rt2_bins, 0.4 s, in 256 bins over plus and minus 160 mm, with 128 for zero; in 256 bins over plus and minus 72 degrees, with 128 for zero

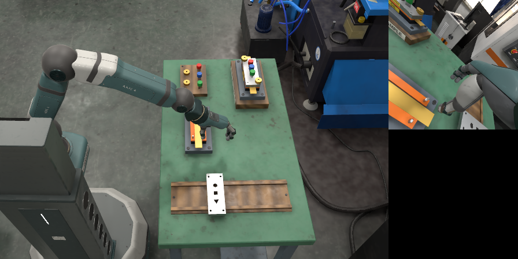R 98 -574 95, 0 0 -100, 4 -100 0, 70, tips 15 4 125, 23 89 126, 6 89 126. Base. Camera -687 -505 1171, 60 0 -80, 2 -100 1

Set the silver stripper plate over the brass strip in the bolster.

0 128 128 128 128 128 128 69 128 128 128 128 128 128 128 128 128 42 128 128
